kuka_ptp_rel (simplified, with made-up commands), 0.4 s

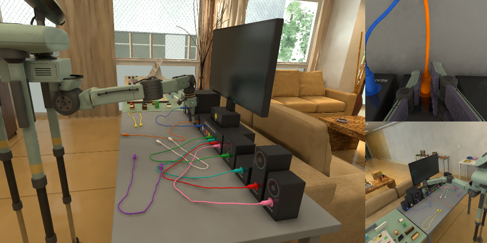R joints 13 99 -95 68 92 -84 53, 862 225 60, 18 0 -98, -2 100 -1, 13. Torso joints 587. Base. Camera 481 -1053 487, 23 92 -32, 97 -23 4

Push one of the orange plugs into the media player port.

PTP_REL {A1 0.94, A2 0.20, A3 0.27, A4 2.16, A5 -0.01, A6 -0.23, A7 1.17}
GRIP(25.8)
SET_base({forward 0.4, left 0.1, turn_left -0.01})
